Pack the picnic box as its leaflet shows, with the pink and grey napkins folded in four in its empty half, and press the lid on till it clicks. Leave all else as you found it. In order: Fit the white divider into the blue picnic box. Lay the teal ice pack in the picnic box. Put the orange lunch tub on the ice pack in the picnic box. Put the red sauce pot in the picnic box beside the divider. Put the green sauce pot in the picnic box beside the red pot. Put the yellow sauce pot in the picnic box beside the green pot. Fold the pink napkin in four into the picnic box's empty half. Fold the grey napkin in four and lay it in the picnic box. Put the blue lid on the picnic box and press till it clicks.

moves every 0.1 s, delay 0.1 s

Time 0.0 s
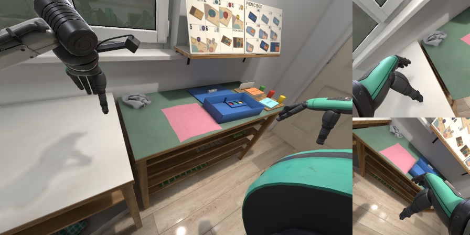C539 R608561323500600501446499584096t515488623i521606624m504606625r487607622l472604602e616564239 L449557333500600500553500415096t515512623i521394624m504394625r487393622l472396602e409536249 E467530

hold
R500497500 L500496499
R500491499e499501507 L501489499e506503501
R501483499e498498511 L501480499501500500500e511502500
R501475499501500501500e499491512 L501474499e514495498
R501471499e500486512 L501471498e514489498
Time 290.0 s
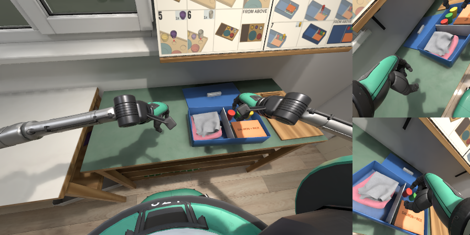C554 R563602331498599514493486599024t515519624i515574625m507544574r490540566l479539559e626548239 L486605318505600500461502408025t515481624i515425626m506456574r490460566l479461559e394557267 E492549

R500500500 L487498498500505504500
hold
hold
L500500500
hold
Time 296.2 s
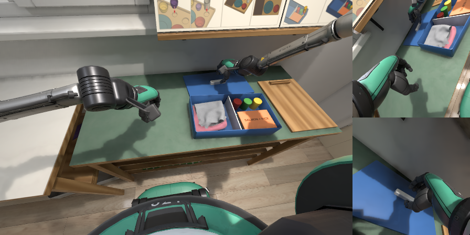C557 R559608382496597523482477596036t515521624i521573626m504573625r488573622l472575609e586504296 L481589311500600500454500411025t515481624i515425626m506456574r490460566l479461559e388547262 E492549

R497515516497498499500e498523510
R498518514e504525507
R501517506e506522504
R501515502e506518502
R501514499e507517501
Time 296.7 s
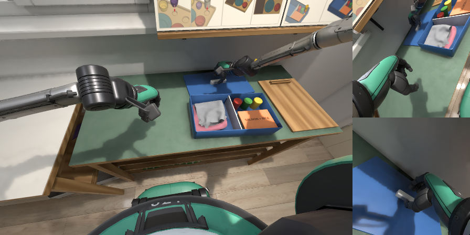C557 R558615387496598520480480596036t515521624i521573626m504573625r488573622l472575609e586512299 L481589311500600500454500411025t515481624i515425626m506456574r490460566l479461559e388547262 E492549

R500508499e504509500
hold
R500502500
Rt500503500i500496500m500497500r500496500l500497500
Rt500508500i500490500m500492500r500490500l500491500
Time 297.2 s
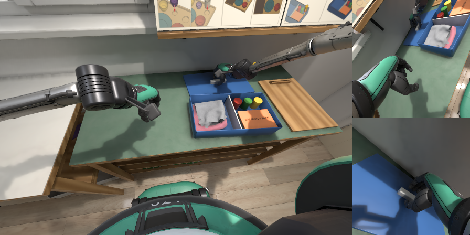C557 R558617388496598520480479596036t515522624i521572626m504573625r488573622l472575609e587516300 L481589311500600500454500411025t515481624i515425626m506456574r490460566l479461559e388547262 E492549

Rt500511500i500487500m500489500r500487500l500488500
Rt500511500i500494500m500489500r500494500l500489500
Rt499500500i500495499m500495500r500495500l500494500
Rt500499500m500501500r500499499l500496500
Rt500506498i500495499m500500499r500498499l500497500
Rt501514496i500493498m500498499r500498499
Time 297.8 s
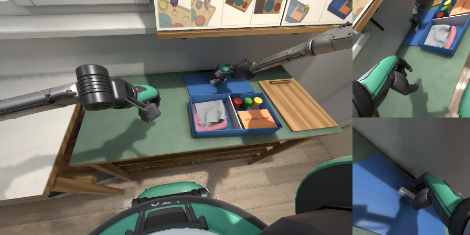C557 R558618388496598520480479596017t515529624i521560625m504561625r488561622l472561609e587516300 L481589311500600500454500411025t515481624i515425626m506456574r490460566l479461559e388547262 E492549

Rt502517495i500491498m500496499
Ri500491497
Rt501516495i500490497m501496499l501498500
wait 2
R499488500500499500500
R499474500
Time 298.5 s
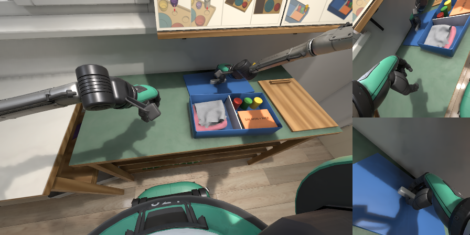C557 R558618387496598520480479596014t515531624i522560626m505560625r487561622l473557609e587516300 L481589311500600500454500411025t515481624i515425626m506456574r490460566l479461559e388547262 E492549

R499460501500502500500
R500455499500506500500e493464491
R500452498500506500500e497465487
R501456496e501470485
R500472498e501482490
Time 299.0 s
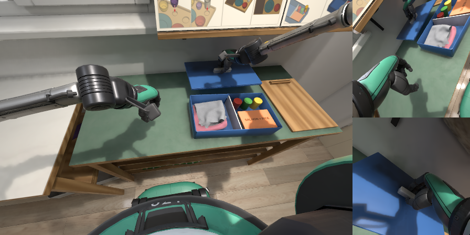C557 R558597387497598521486479597014t515531624i522559626m505560625r487561622l473556609e586501295 L481589311500600500454500411025t515481624i515425626m506456574r490460566l479461559e388547262 E492549

R500490499e500493496
Re499499500
hold
R500498497
R502497480e518498488
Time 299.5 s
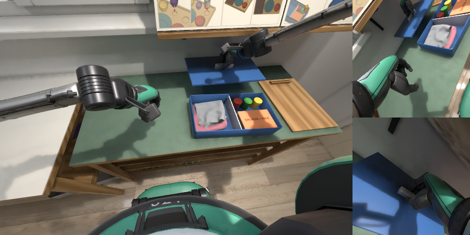C557 R558593386497598520486479597014t515531624i522559626m505560625r487561622l473556609e587497292 L481589311500600500454500411025t515481624i515425626m506456574r490460566l479461559e388547262 E492549

R503497462e537500475
R502495452499502499500e543503468
R500494450499504499500e534501469
R499495451498505499500e523496472
R499496452498506498500t502516495m500496498e518494474
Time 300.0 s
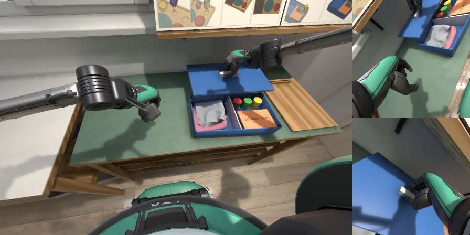C557 R559590366499598520489480597014t515531624i522559626m505560625r487561622l473556609e602497280 L481589311500600500454500411025t515481624i515425626m506456574r490460566l479461559e388547262 E492549

R501497451e518496472
R502497451e519499469
R504500454498500500500e518501470
R504504458497500501500e514500473
R504508464496500502500e508499480
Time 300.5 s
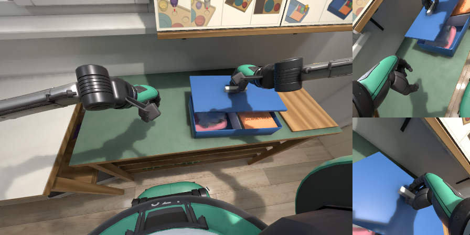C557 R560590341501598518493482598014t516531624i522559626m504560625r488560621l473556609e613497265 L481589311500600500454500411025t515481624i515425626m506456574r490460566l479461559e388547262 E492549

R503511472495500502500e504498487
R502507484
R501503494498500500500
hold
hold
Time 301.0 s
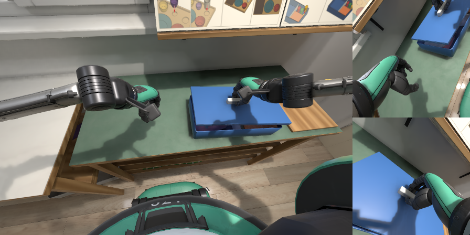C557 R561594331498599513494487599014t516531624i522559626m504560625r488560621l473556609e616497258 L481589311500600500454500411025t515481624i515425626m506456574r490460566l479461559e388547262 E492549

R502506500499498500500
R504512501498497501500
R503513501498498501500
R502511500
R499507498
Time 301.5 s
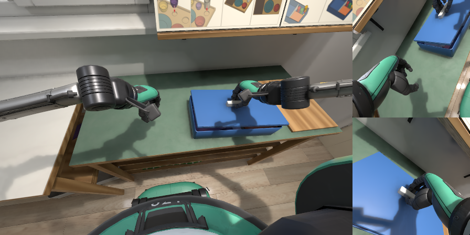C557 R562598332497599511491489599014t516531624i522559626m504560625r488560621l473556609e617499259 L481589311500600500454500411025t515481624i515425626m506456574r490460566l479461559e388547262 E492549

R497504496
R496501495
R496500494
R495500494
R495500494
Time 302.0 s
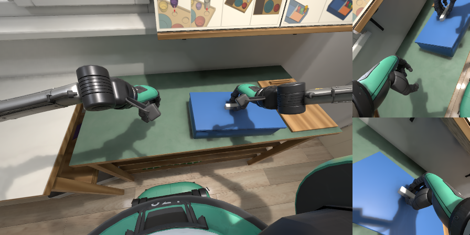C557 R561600330497599511491489599013t516531624i522559626m504560625r488560621l473556609e619503260 L481589311500600500454500411025t515481624i515425626m506456574r490460566l479461559e388547262 E492549

R495500494
R495500493t500516495i498489496e499499501
R496501494501500499500e501502501
R497501496503500499500e502507500
R498502497503500499500
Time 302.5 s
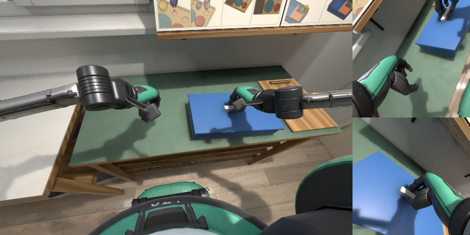C557 R559601328499599513491487599013t515532624i520560626m504561625r487561622l473556609e619504260 L481589311500600500454500411025t515481624i515425626m506456574r490460566l479461559e388547262 E492549

R499503497503500499500
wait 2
Rt503515495i500489496m500495498
hold
R499501498
R499504498
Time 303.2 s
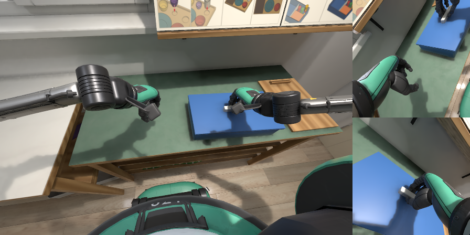C557 R559601328500599516491484598013t515532624i520560626m504561625r487561622l473556609e620507259 L481589311500600500454500411025t515481624i515425626m506456574r490460566l479461559e388547262 E492549

R499507498
R500509498
R500512498499500500500
R500514498t502515496i500490497m500496499
R500516498
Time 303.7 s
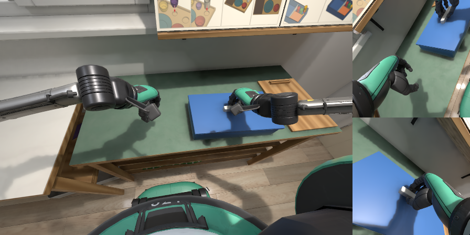C557 R559602329501598518491483598013t514532623i520560625m504561625r487561622l472557609e621509260 L481589311500600500454500411025t515481624i515425626m506456574r490460566l479461559e388547263 E492549

R501516498
R501516498
hold
hold
R501510498
R501504498
